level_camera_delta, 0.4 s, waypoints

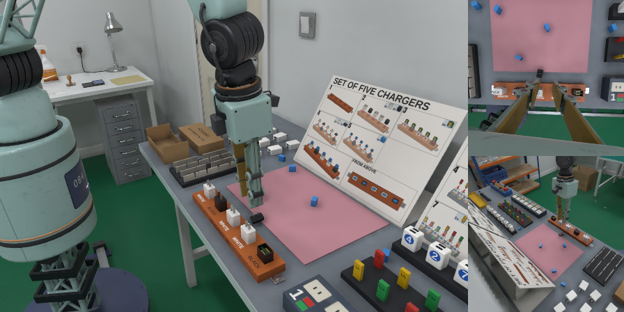R 17 424 652, 7 99 8, 36 5 -93, 37. Base. Camera 536, -2 45 89, 100 5 0

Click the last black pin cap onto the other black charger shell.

R506540532503509491500 B500500500
